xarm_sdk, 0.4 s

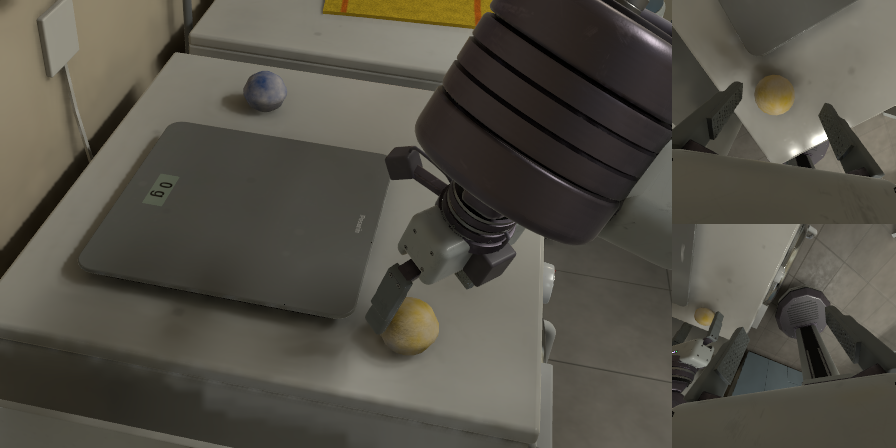R 437 86 243, 0 0 -100, 0 -100 0, 104. L 418 338 64, 32 1 -95, 5 -100 0, 104. Camera -19 768 632, 63 -46 -63, -55 -83 6
right.set_servo_cartesian([436.9, 85.7, 243.0, 179.9, 0.0, 0.0])
right.set_gripper_position(850)
left.set_servo_cartesian([417.9, 338.3, 64.1, 179.8, -18.6, 2.8])
left.set_gripper_position(850)

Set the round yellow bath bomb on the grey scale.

right.set_servo_cartesian([438.6, 84.4, 242.4, 180.0, 0.1, 0.0])
left.set_servo_cartesian([421.3, 349.4, 23.9, 180.1, -18.1, 2.7])
left.set_gripper_position(678)
